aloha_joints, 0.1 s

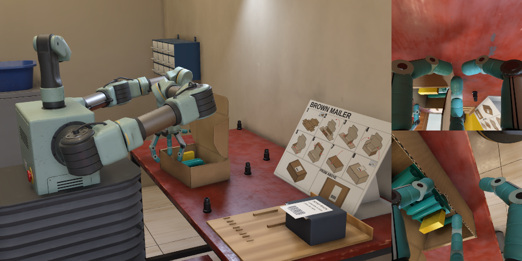R joints 103 -2 -93 92 -111 104 119, 421 103 87, 3 0 -100, -52 85 -1, 71, tips 0 -44 146, 38 22 147, -37 22 146. L joints 94 37 -84 46 -115 119 -3, 619 325 91, -4 -32 -95, 89 42 -18, 15, tips 0 16 132, 13 -8 132, -13 -8 132. Torso joints 182. Base. Camera -215 -1323 604, 45 85 -26, 88 -47 -3
[1.638, 0.642, -1.473, 0.797, -2.007, 2.083, -0.048, 0.11, 0.000, 0.016, 0.132, 0.013, -0.008, 0.132, -0.013, -0.008, 0.132, 1.796, -0.026, -1.626, 1.604, -1.945, 1.814, 2.074, 0.50, 0.000, -0.044, 0.146, 0.038, 0.022, 0.147, -0.037, 0.022, 0.146, 0.182, 0.000, 0.000, 0.000]

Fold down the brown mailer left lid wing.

[1.573, 0.735, -1.368, 1.034, -1.969, 2.010, 0.192, 0.09, 0.000, 0.017, 0.133, 0.013, -0.008, 0.133, -0.014, -0.008, 0.133, 1.769, -0.029, -1.641, 1.590, -1.941, 1.807, 2.059, 0.52, 0.000, -0.045, 0.147, 0.038, 0.022, 0.147, -0.040, 0.022, 0.148, 0.181, 0.000, 0.000, -0.001]
